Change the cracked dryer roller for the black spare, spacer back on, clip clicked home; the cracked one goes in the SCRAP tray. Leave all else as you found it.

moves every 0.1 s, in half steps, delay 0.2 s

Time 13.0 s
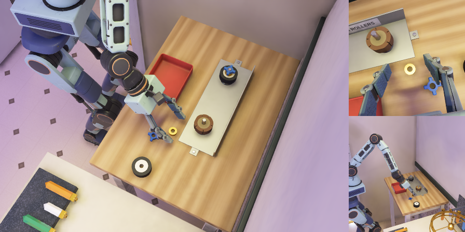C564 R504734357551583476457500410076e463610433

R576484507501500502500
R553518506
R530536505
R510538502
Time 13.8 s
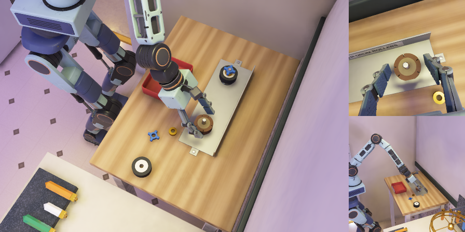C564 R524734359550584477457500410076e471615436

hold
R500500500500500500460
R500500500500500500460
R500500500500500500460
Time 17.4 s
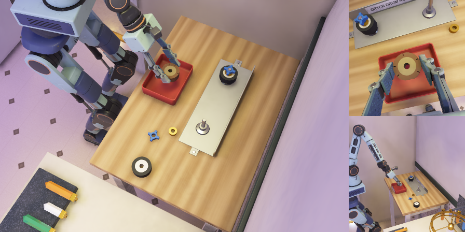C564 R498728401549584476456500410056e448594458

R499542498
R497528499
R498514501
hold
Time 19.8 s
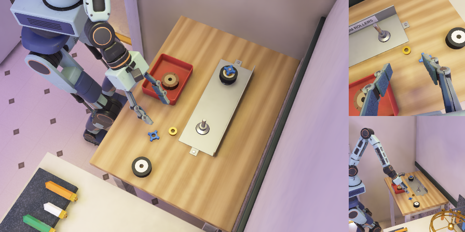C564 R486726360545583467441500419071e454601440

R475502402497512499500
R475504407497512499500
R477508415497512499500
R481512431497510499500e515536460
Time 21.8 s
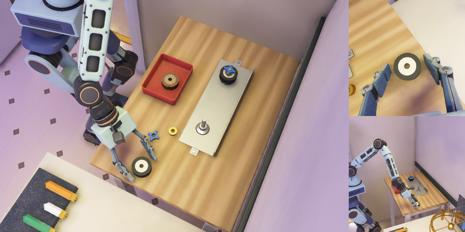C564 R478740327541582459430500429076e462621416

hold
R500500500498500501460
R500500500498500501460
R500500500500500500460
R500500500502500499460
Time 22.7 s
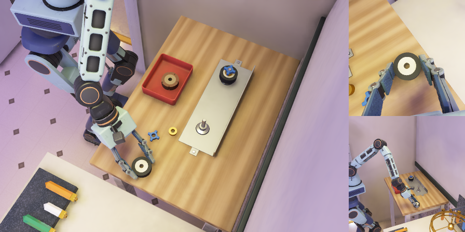C564 R478740327541582459430500429056e463620416

R501498502
R503480501
R507460505500498500500
R529444521500494500500e493466538
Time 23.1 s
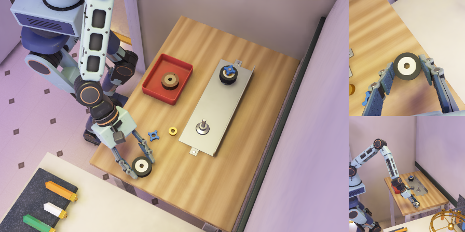C564 R478740328541582459430500429056e463620416

R552440538500488500500e498462551
R572452550500484500500
R582464556500484500500
R586474559500482500500
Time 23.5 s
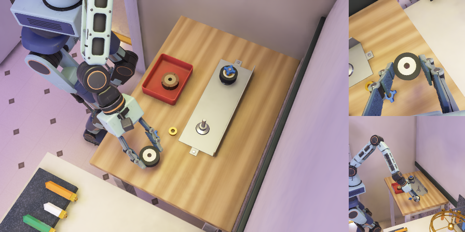C564 R488727335544582462435500424056e461612427

R586476561500482500500
R586478561502482499500
R584480560502482499500
R579484555500482500500
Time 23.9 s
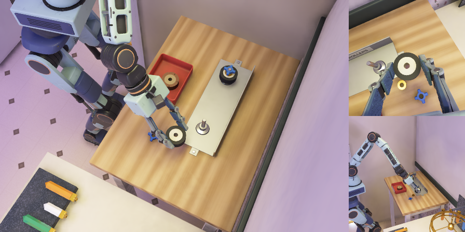C564 R507722348548582469446500416056e462608436

R572490550499484498500
R550506535501488497500
R527518517e517512502
R510514506500498500500
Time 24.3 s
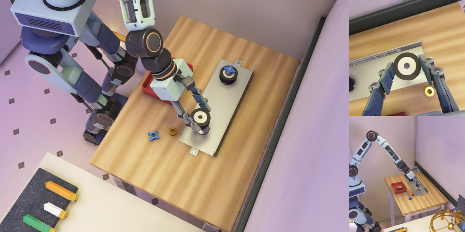C564 R521720358551582474455500411056e464607441

hold
hold
hold
R502508499
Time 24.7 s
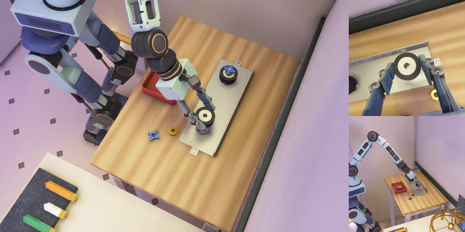C564 R523722359552582475457500410056e466609441

R502516499
R499522498
R498528501
R500538500
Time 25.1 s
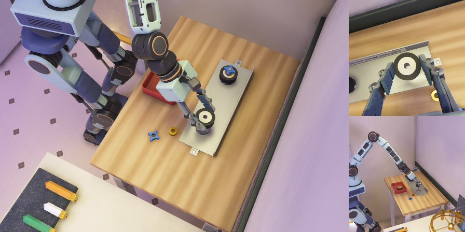C564 R523724359552582475457500410056e467609440

R500542500
R500534500
R500524500
R500512500
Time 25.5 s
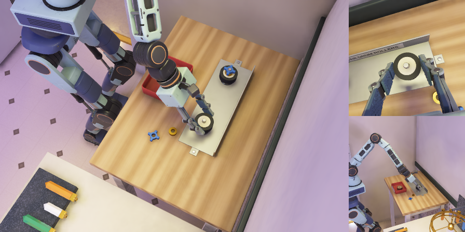C564 R523732359552582475457500410056e469613437

hold
hold
R500502500500500500517
hold
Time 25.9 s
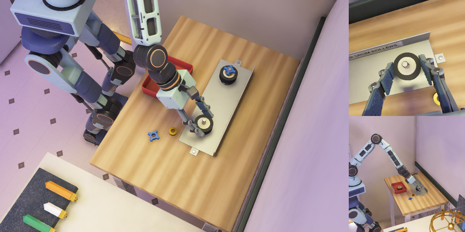C564 R523734359552581475457500410056e470615436

R500502500
hold
hold
hold
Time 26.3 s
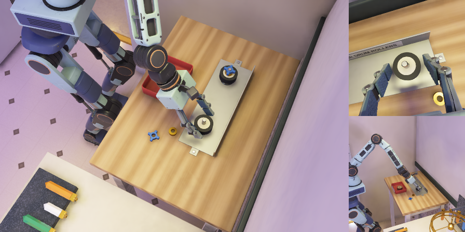C564 R523735359552581475457500410073e471615436

R500488500
R500468500
R496452502
R491448500
R471464497501500502500
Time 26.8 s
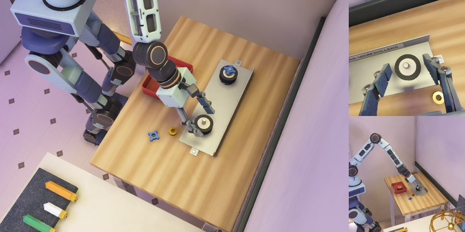C564 R523729359552581475457500410073e468611438

R443492492
R421520488e485496481
R414536487501500502500
R430540492
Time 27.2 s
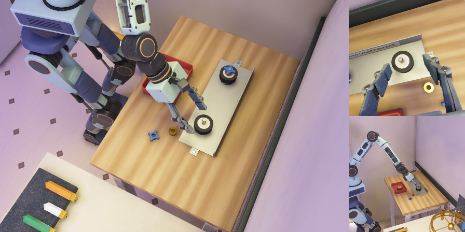C564 R512726358552582475456500410073e463608437

R452540494
R473528496
R491512500
hold
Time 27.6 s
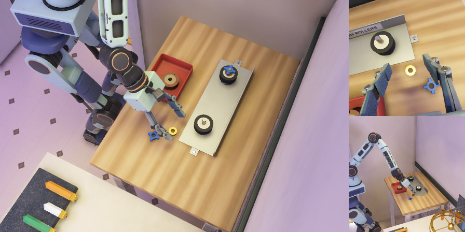C564 R501733356551582475457500410073e463610432

hold
hold
R502516499500500500471
R502530499
R502532499
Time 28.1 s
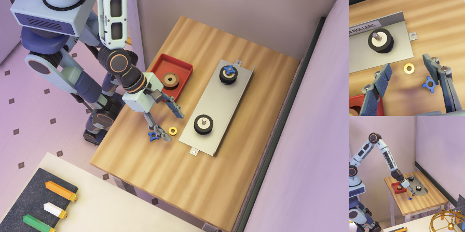C564 R500734356551582475457499410073e463611431

R500524500
R498514501
hold
hold
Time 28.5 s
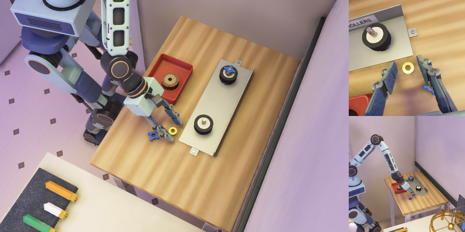C564 R501740356551582475457499410043e466614429

R500500500
R500500500501500502460
R500500500500500500460
R500500500500500500460
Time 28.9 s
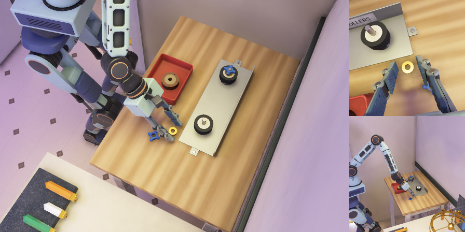C564 R500741356551583475457500410041e466614429

R500500500500500500468
hold
hold
R500498500
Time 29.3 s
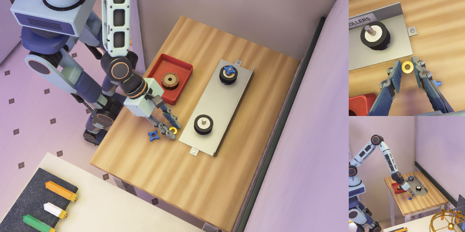C564 R501741356551582475457499410025e466614429

R502482499
R504464500
R520444503
R541434505
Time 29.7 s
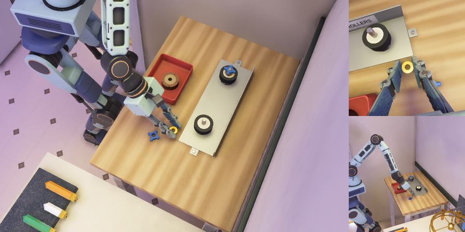C564 R501737356551582475457499410024e464612430

R563436507e495478541
R575446510e509492538
R577460509
R566474508
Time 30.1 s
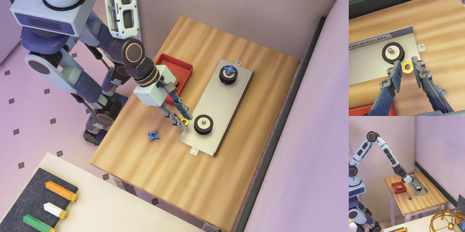C564 R511725358551583475457500410024e462607436

R544496506
R522512504
R507512501
hold
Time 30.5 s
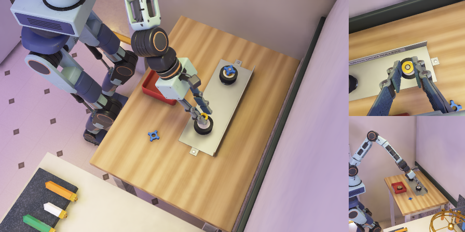C564 R523721359550583475457499410024e465608441

hold
R500500500
R500502500
R500508500
R500514500
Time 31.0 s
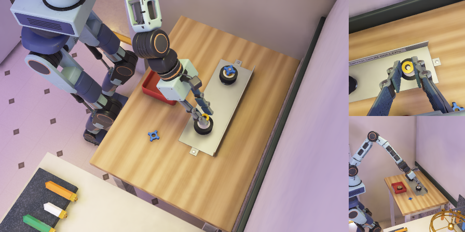C564 R524722359551582475457500410024e466609441

R502522499
R500526500
R500524500
R500522500
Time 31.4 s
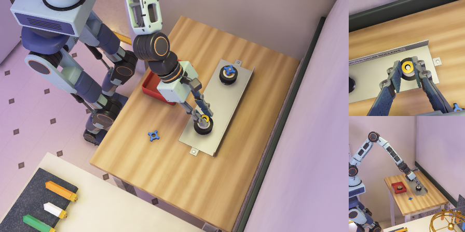C564 R524725359551583475457500410024e467610439

R500512500
R500504500
hold
hold
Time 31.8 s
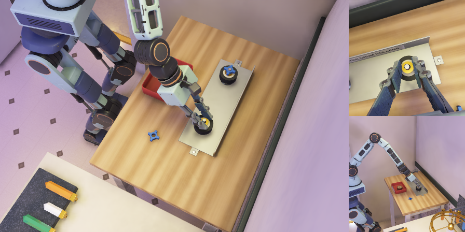C564 R524729359551582475457500410024e468612438

R500504500500500500531
hold
hold
hold
hold
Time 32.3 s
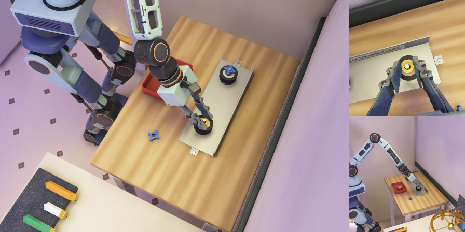C564 R524729359551582475457500410036e468612438

hold
R500490500
R500472500
R490462498
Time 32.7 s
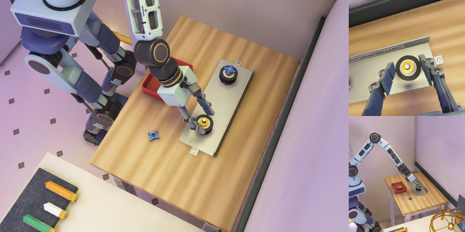C564 R524730359551582475457500410056e468612438

R475468495
R450484490
R422502485
R405518483e477494474
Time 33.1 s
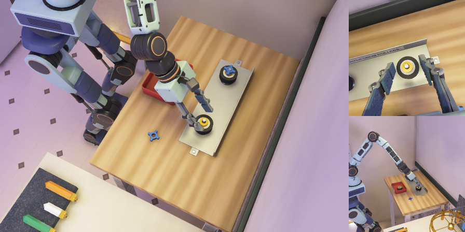C564 R520723358551582475457499410056e463607439

R403526484
R406530484
R409532482503500501500
R427532487
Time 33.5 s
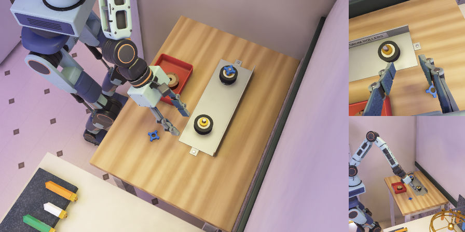C564 R500727355551582475457499410056e458606433

R452530491
R476522497
hold
hold
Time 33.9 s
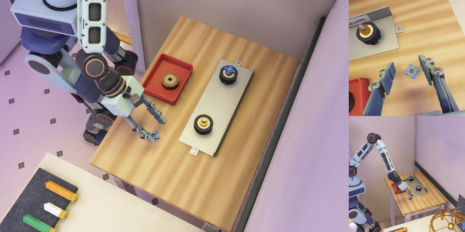C564 R486733352551582476457501410056e457609426

hold
hold
R500516500
R500530500
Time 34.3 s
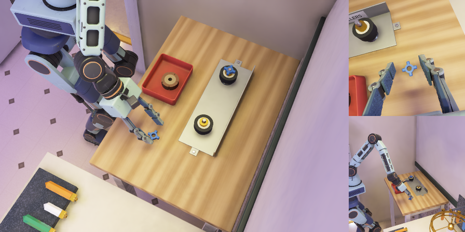C564 R486734353551583476457500410056e457609426

R500534500
R502526499
R500514500
hold
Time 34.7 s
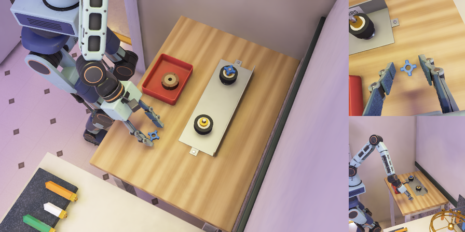C564 R486739352551583476457500410056e459612423

R500500500
hold
R500500500498500501460
R500500500498500501460
